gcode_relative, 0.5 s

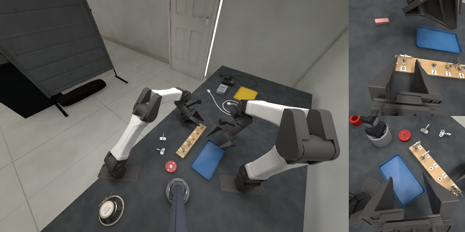R 211 -153 116, -32 61 -72, 86 51 5, 75. L 364 -110 67, -46 -67 -58, -82 57 -1, 45. Camera -83 7 641, 64 6 -76, 9 -100 0

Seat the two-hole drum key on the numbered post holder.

T2 G91 G1 X-18.4 Y42.2 Z5.3 A9.0 B-14.8 C-8.4 S51.7
